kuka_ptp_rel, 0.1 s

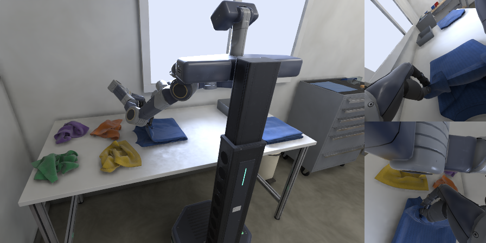R joints -37 79 -85 55 70 -59 16, 307 340 934, -2 -13 -99, 21 97 -13, 0, tips 15 38 124, 21 52 126, 8 53 126, -13 47 121, -28 49 109. L joints 52 55 -40 56 83 -103 -86, 515 341 936, 4 -20 -98, -21 96 -21, 0, tips 16 -37 125, 21 -52 126, 9 -52 126, -13 -48 122, -28 -49 109. Torso joints 602. Base. Camera -720 511 1491, 83 -31 -46, -33 -94 4

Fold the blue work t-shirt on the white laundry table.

R: PTP_REL {A1 -0.78, A2 -0.62, A3 0.04, A4 -1.38, A5 -0.18, A6 0.71, A7 -0.54}
L: PTP_REL {A1 0.08, A2 -0.39, A3 -0.19, A4 -0.76, A5 -0.31, A6 0.35, A7 -1.09}
L: GRIP(0.0)
